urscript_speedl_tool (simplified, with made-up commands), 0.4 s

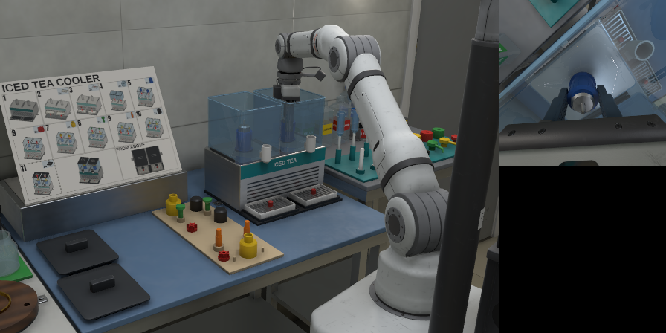R 121 497 1669, 1 100 -1, 5 -1 -100, 44. Camera 691, 1 35 94, 100 -2 0

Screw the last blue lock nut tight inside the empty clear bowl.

speedl(in_tool([0.001, -0.001, 0.001, 0.00, -0.01, 2.04]), a=5)
rq_move(175)
